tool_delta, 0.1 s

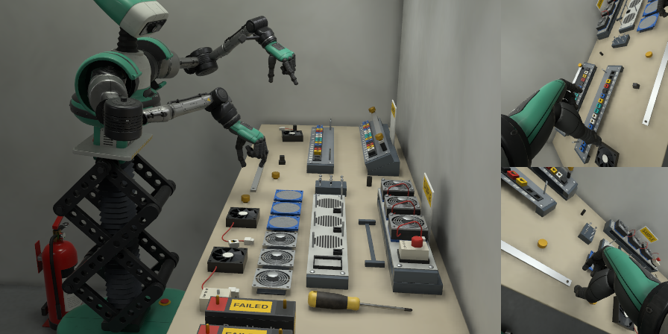R 3 560 1759, 1 100 0, 99 -1 -12, 22, tips 15 21 124, 15 73 125, 6 43 74, -10 40 66, -21 39 59. L 114 388 2177, 14 99 7, -72 5 69, 72, tips 15 12 123, 16 -105 124, 6 -44 74, -10 -40 66, -21 -39 60. Base. Camera 1509, 0 31 95, 100 1 0

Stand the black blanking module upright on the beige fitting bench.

R500500500500500500499t500500500i500500500m500500500r500500500l500500500 L512507510498506500499t500500500i500500500m500500500r500500500l501500500 B500500500
